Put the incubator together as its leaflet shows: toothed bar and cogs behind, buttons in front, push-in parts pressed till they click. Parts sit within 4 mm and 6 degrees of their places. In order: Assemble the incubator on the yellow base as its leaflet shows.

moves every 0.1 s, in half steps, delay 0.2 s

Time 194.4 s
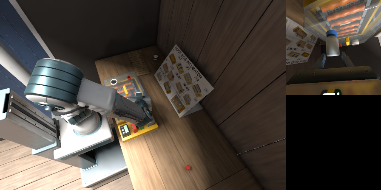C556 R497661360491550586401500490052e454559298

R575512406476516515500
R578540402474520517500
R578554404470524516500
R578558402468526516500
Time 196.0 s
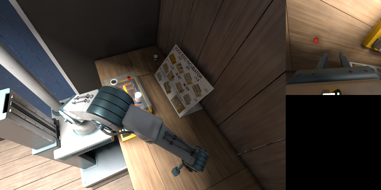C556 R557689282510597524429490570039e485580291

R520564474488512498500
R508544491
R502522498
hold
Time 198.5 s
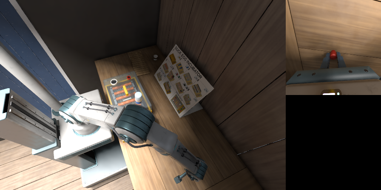C556 R565714270514598510441500581022e498597288

R487432532
R477422562
R466432591
R459452606
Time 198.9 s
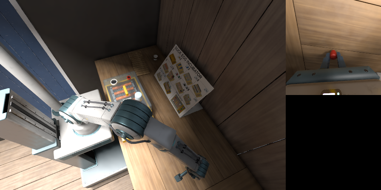C556 R564706273515598510441500581022e495590291

R456464611
R454468613
R449470614
R448470612
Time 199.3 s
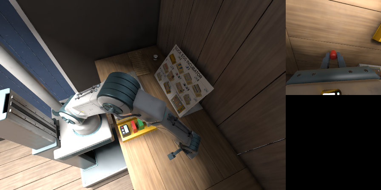C556 R557694294515598510441500581022e486576304

R446470609
R444470609
R443468606
R439468606
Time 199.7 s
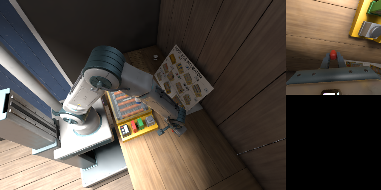C556 R546688318515598510441500581022e477566317

R435470605
R435470603
R434470600
R430468600
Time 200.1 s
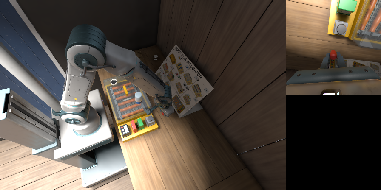C556 R533681341515598510441500581022e465559328

R426468597
R424470596
R423470594
R421470594
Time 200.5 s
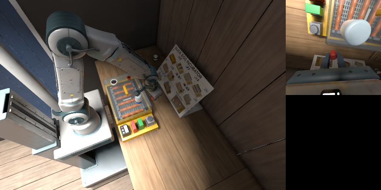C556 R518674363515598510441500581022e452554335

R419470591
R416470588
R416474588
R417482585
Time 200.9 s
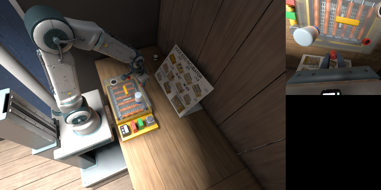C556 R501668383515598510441500581022e441552337

R428510571
R446534554
R471542531
R489534512
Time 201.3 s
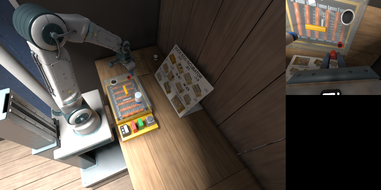C556 R484665401515598510441500581022e437552339

R498518502
hold
R500500498
hold
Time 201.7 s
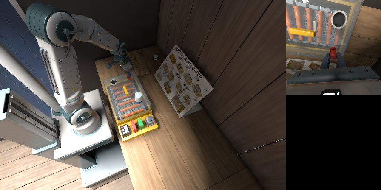C556 R480672405514598511441500581022e440553344

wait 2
R500502500
R502508500
R502510498
R502512498
R500512500
